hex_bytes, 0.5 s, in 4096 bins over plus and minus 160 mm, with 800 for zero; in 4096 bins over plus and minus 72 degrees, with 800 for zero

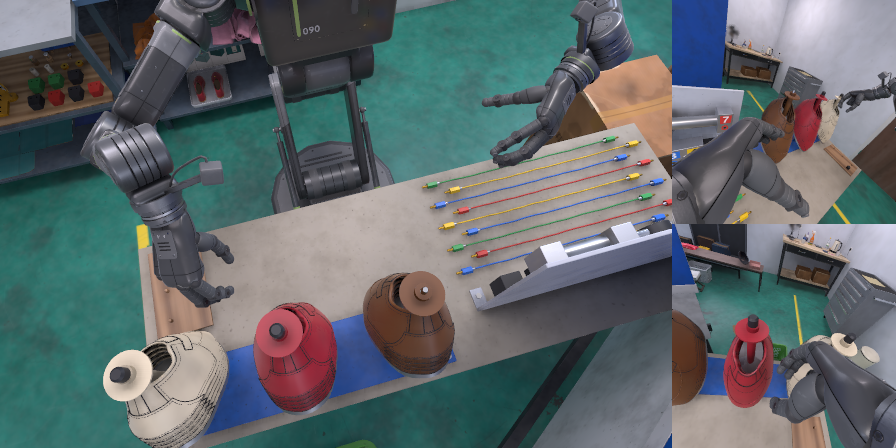R -190 621 173, 34 94 3, -7 6 -100, 34, tips 15 22 125, 24 71 126, 6 71 126, -10 40 66, -21 39 60. L 267 614 437, -85 53 -3, 1 7 100, 96, tips 16 12 123, 21 -102 125, 3 -106 126, -13 -107 122, -27 -102 104. Base. Camera 993, -2 92 38, 100 2 0

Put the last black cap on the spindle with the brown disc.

1C764AC4D7CE7D5993A4B80080080080080080080080080080080080080080080080480B7FE800800800000800800800800800800800800800800800800800800800800800800
